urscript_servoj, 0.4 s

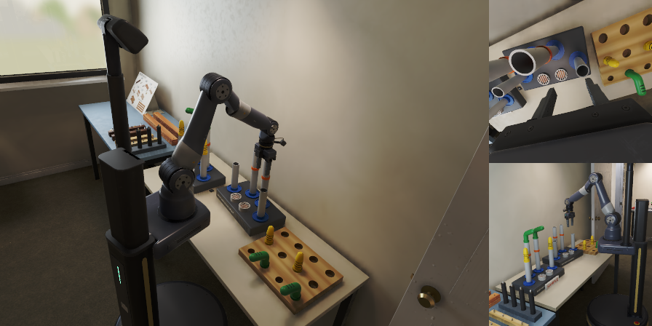R joints 17 31 90 0 60 2, 478 -123 327, 0 0 -100, -31 -95 0, 59. Torso joints 585. Base. Camera -616 -822 1085, 70 52 -49, 63 -77 8
servoj([0.2890, 0.5398, 1.5633, 0.0034, 1.0405, 0.0283])
rq_move(118)
set_torso([0.585])
set_base([0.000, 0.000, 0.0000])

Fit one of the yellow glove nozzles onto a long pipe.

servoj([0.4972, 0.5572, 1.6763, -0.0056, 0.9168, -0.1901])
set_base([0.000, 0.000, 0.0001])
